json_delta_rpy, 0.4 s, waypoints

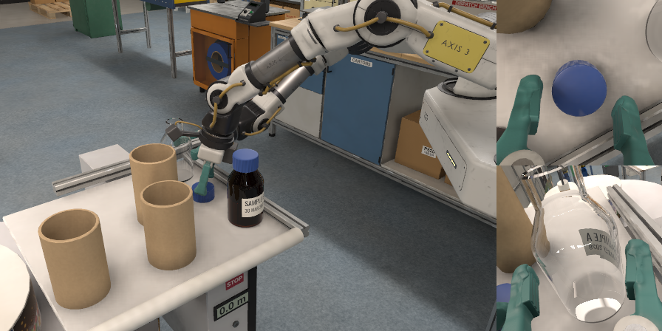R 676 -79 1065, 74 66 -14, 67 -74 0, 72. L 615 19 1040, 26 0 -97, -2 -100 0, 58. Camera 431 834 1516, 10 -88 -47, -99 -12 0

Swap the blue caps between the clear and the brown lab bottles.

{"right": {"position": {"x": -52.5, "y": -47.1, "z": 23.5}, "rotation": {"roll": 0.0, "pitch": -0.1, "yaw": 0.1}}, "left": {"position": {"x": -29.3, "y": -5.7, "z": 79.4}, "rotation": {"roll": 0.1, "pitch": 0.1, "yaw": 0.0}}}
